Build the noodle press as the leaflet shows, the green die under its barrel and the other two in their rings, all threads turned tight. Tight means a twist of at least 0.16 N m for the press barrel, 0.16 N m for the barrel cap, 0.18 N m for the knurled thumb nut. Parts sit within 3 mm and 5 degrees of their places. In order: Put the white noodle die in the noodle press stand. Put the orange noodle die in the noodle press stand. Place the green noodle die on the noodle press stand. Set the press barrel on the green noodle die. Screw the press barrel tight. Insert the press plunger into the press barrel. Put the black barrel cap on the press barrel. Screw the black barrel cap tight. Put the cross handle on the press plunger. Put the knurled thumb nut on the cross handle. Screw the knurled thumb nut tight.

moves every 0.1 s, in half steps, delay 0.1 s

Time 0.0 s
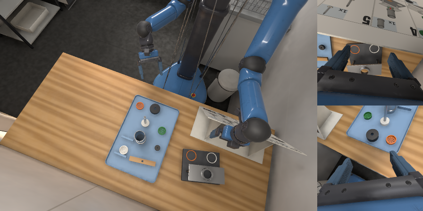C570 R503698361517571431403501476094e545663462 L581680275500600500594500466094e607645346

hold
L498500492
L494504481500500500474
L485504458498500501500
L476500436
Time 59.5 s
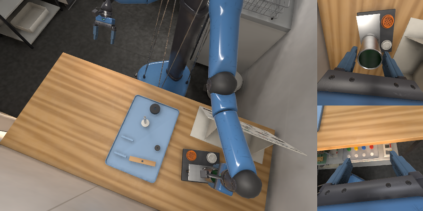C570 R432704421481571432404501528094e518669487 L568683238500600500517500599063e564630317

L500500500499386501500
L500500500499386501500
L500498500500386500500
L500498500500390500500
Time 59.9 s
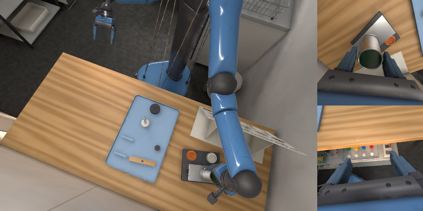C570 R432704421481571432404501528094e518669487 L568683237500600500435500576063e564630317

L499500501500406500500
L499500501500428500460
L500500500500460500460
L500500500500486500460
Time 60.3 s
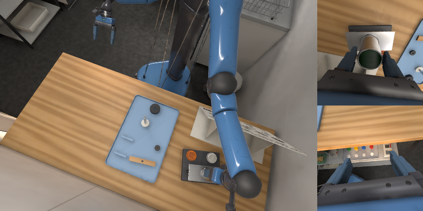C570 R432704421481571432404501528094e518669487 L568683238500600500403500522063e564630317

hold
L500498500500500500460
L500498500500502500490
L500498500500506500490
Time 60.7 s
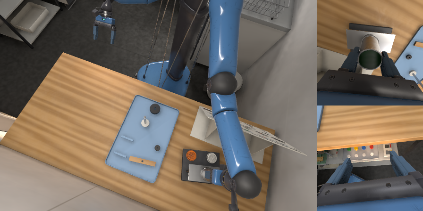C570 R432704421481571432404501528094e518669487 L568683237500600500402500520053e564630317

L500498500500534500490
L500498500500568500500
L500498500500592500500
L500498500500606500500
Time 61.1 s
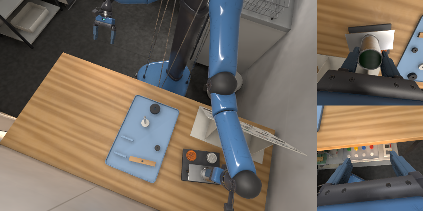C570 R432704421481571432404501528094e518669487 L568683237500600500415500553053e564630317

L500498500500612500500
L500498500500614500500
L500498500500614500500
L500498500500614500500
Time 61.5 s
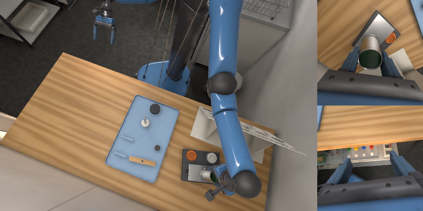C570 R432704421481571432404501528094e518669487 L568683238500600500485500599053e564630317

L500498500500614500500
L500498500500614500500
L500498500500614500500
L501498499500614500500
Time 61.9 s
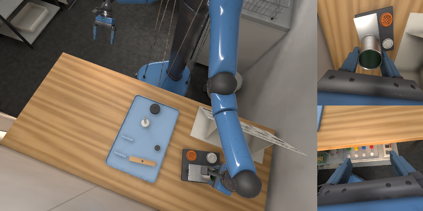C570 R432704421481571432404501528094e518669487 L568683238500600500566500575053e564630317

L501498499500614500500
L501498499500614500500
L500498500499614499500
L500498500499614499500
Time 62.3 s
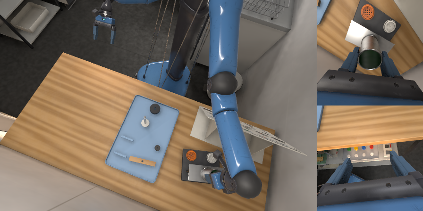C570 R431704421481571432404501528094e518669487 L568683238500600500600500498053e564630317

L500498500500614500500
L500498500500614500500
L500498500500614500500
L500498500500614500500
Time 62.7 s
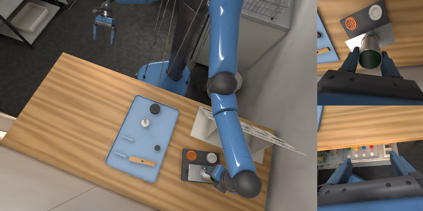C570 R432704421481571432404501528094e518669487 L568683238500600500562500422053e564630317

L500498500500614500500
L500498500499614499500
L500498500499614499500
L500498500500614500500
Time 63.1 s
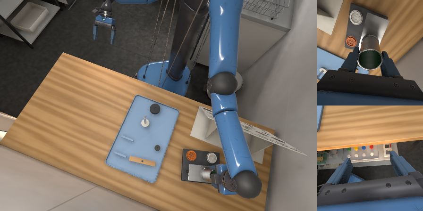C570 R432704421481571432404501528094e518669487 L568683238500600500480500402053e564630317

L500498500500614500500
L500498500500610500500
L500498500500594500500
L500498500500572500500
